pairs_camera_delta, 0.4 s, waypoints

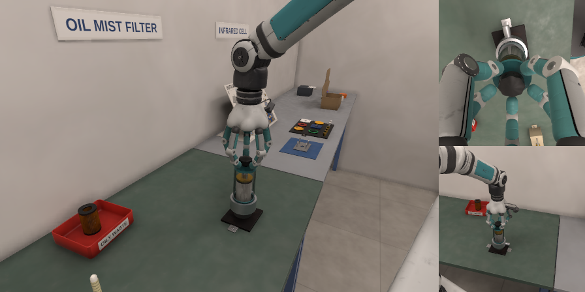R 69 32 653, -1 92 40, -12 40 -91, 45, tips 0 -31 146, 30 -9 147, 18 25 146, -18 25 146, -29 -10 147. Base. Camera 483, 1 -91 -40

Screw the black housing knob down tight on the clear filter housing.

position x=+0 y=+0 z=+0 rotation rx=+0.2 ry=-37.9 rz=-16.9 grip=-1 thumb thumb_x=+0 thumb_y=+1 thumb_z=-1 index index_x=-1 index_y=+0 index_z=-1 middle middle_x=-1 middle_y=+0 middle_z=+0 ring ring_x=+0 ring_y=+0 ring_z=-1 little little_x=+0 little_y=+0 little_z=+0 | base forward=+0 left=+0 turn_left=+0.0
